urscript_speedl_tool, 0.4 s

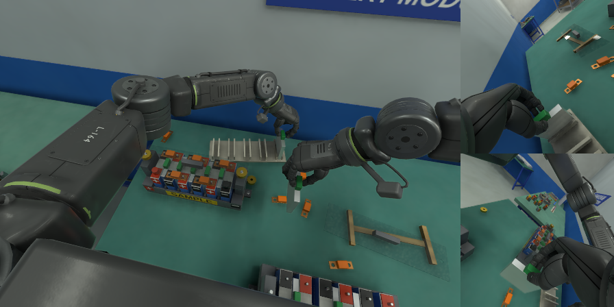R 144 393 204, 0 100 0, -98 0 22, 8, tips 13 28 104, 20 48 106, 6 49 105, -8 36 47, -18 35 43. L 170 513 436, 0 100 -1, -100 0 2, 15, tips 13 -26 104, 20 -53 105, 5 -54 105, -8 -34 56, -18 -33 50. Base. Head 12 55. Camera 1467, 0 82 57, 100 0 0

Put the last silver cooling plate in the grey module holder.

speedl(in_tool([0.000, 0.000, 0.000, 0.00, 0.00, 0.00]), a=5) # right
rq_move(255) # right
set_thumb([0.000, 0.000, 0.000]) # right
set_index([0.000, 0.000, 0.000]) # right
set_middle([0.000, 0.000, 0.000]) # right
set_ring([0.000, 0.000, 0.000]) # right
set_little([0.000, 0.000, 0.000]) # right
speedl(in_tool([0.000, 0.000, 0.000, 0.00, 0.00, 0.00]), a=5) # left
rq_move(255) # left
set_thumb([0.000, -0.007, 0.000]) # left
set_index([0.000, 0.016, 0.000]) # left
set_middle([0.000, 0.016, 0.000]) # left
set_ring([0.000, 0.000, 0.000]) # left
set_little([0.000, 0.000, 0.000]) # left
set_base([0.000, 0.000, 0.000])
set_head([0.00, 0.00])
